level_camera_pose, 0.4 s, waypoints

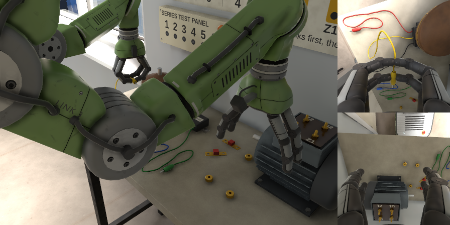R 162 370 483, 0 100 0, -70 0 71, 126, tips 18 -74 147, 18 74 147, -18 74 147, -18 -74 147. L -136 442 935, -3 100 -1, 90 3 44, 0, tips 19 7 130, 18 -5 130, -18 -11 129, -18 11 129. Base. Camera 577, -1 52 85, 100 3 0
R540593371500600500430500571126t500500500i500500500m500500500r500500500 L466611484497600499590503544000t500500500i500500500m500500500r500500500 B500500500

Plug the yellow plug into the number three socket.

L472598486497600494530506595000t500487491i500519487m500518489r500482489
